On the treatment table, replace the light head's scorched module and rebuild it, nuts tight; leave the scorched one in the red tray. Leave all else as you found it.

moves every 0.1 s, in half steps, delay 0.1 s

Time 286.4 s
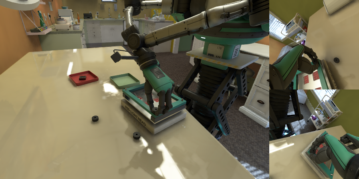C528 R518569406500600501573501432017t515530624i524562625m507563624r490542556l478542551e498491498 L518567347501600500443501582016t515469624i524438625m506437625r490459557l478459552e576491340

R502496497500562500500 L502498501503602500500
R502496497500538500500t503524492i499490497m500489496 L500498503501608498500
R501498498500516500500 L502498504500610500500r499499499
R501498498500504500500 L502498504502610501500
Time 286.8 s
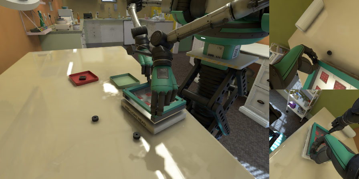C528 R519569406500600500534500406017t513530624i523561624m506563624r490543556l478542551e501487504 L518567346501600500514500599016t515469624i524438625m506437625r490458556l478458551e586483331

L502498504503608500500e572474460
L504498505503594500500
Rt505523492i498493498m499490496 L503498507502568501500e553506473
L501498506502540501500
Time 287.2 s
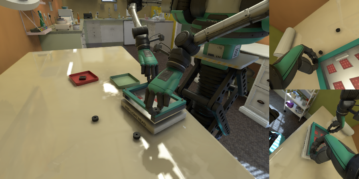C528 R519569406500600500532500405016t513530624i524560624m507562625r490543556l478542551e501486504 L518567346501600499579500561016t515468623i524438625m506436625r490458556l478458551e601478323

Rt505522493m499491497 L501498506502518501500
Rt504521493 Le504508498
Ri499493497m500492496
Rt503520494i499494498m500493497 Lt505479492m500513494r500499500
